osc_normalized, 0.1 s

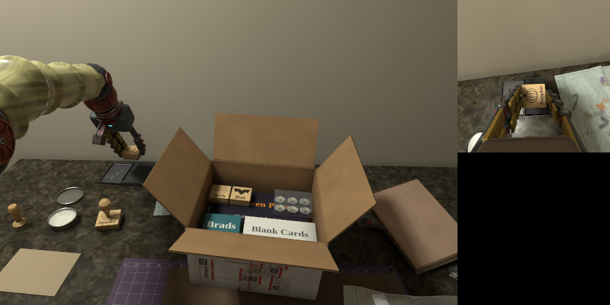R 772 -648 105, 30 -36 -89, -77 -64 0, 49. Camera -14 -305 587, 62 -58 -52, -68 -73 0

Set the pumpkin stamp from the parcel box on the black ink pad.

[0.001, 0.001, -0.031, 0.000, 0.000, 0.000, 0.33]
